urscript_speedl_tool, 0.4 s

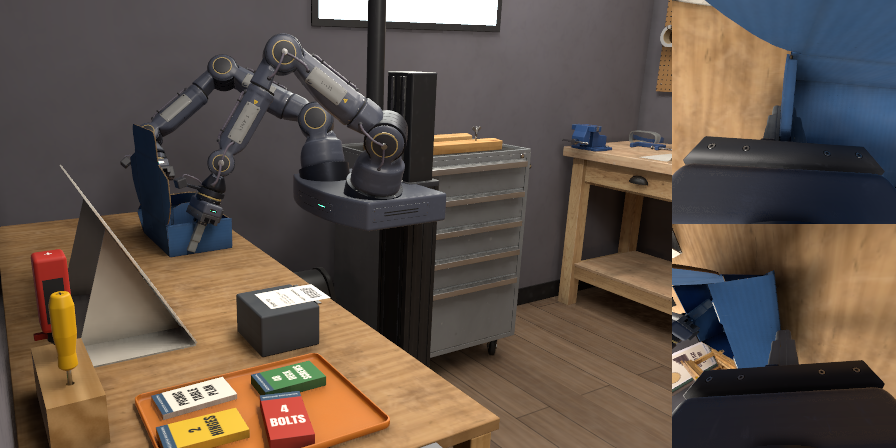R -504 431 1804, 28 81 -51, -41 58 70, 0. L -362 472 1512, -34 92 -21, -51 0 86, 9. Base. Camera 494, 0 26 96, 100 -1 0

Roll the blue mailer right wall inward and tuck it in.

speedl(in_tool([0.000, -0.017, 0.001, 0.10, -0.01, 0.00]), a=5) # right
rq_move(254) # right
speedl(in_tool([-0.001, 0.000, 0.000, 0.00, 0.00, 0.00]), a=5) # left
rq_move(255) # left
set_base([0.000, 0.000, 0.000])
